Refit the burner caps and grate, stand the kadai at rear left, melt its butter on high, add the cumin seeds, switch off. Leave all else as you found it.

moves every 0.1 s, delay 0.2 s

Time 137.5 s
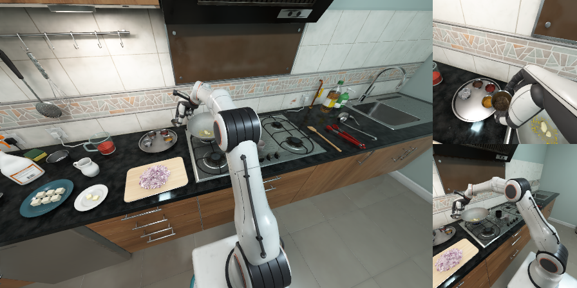C542 R441622444455588487473500596036t521527677i522604678m509564589r486561580l469560572e511553324 E484542

hold
Rt502513498
hold
hold
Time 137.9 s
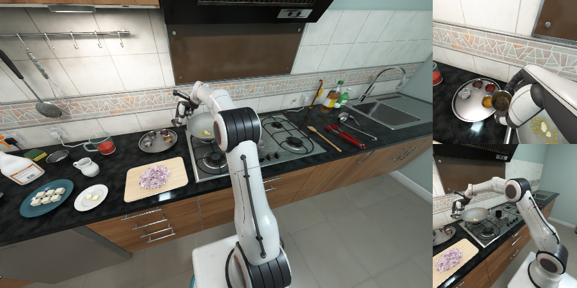C542 R441622444455588487473500596036t521527677i522604678m509564589r486561580l469560572e511553324 E484542

hold
hold
hold
hold
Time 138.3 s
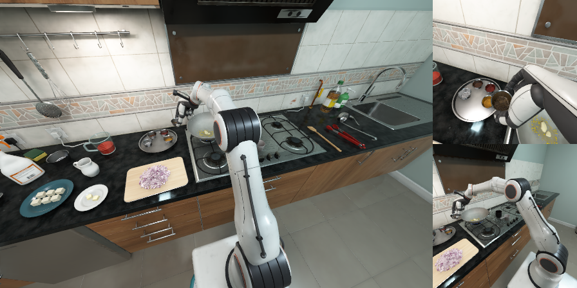C542 R441622444455588487473500596036t522527677i522604678m509564589r486561580l469560572e511553324 E484542

hold
hold
hold
hold
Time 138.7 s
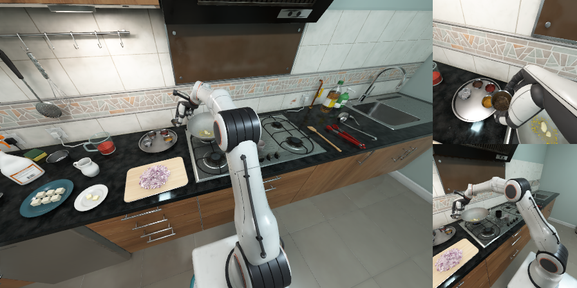C542 R441622444455588487473500596036t522527677i522604678m509564589r486561580l469560572e511553324 E484542

hold
hold
hold
hold
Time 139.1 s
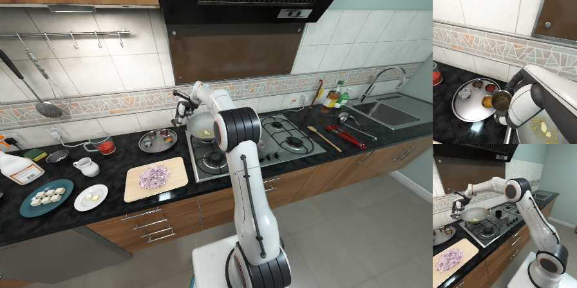C542 R441622444455588487473500596036t522527677i522604678m509564589r486561580l469560572e511553324 E484542

hold
hold
hold
hold
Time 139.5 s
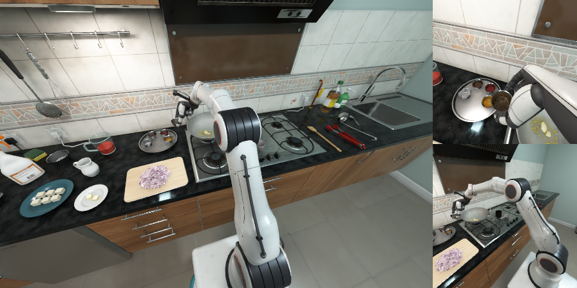C542 R441622444455588487473500596036t522527677i522604678m509564589r486561580l469560572e511553324 E484542

hold
hold
hold
hold
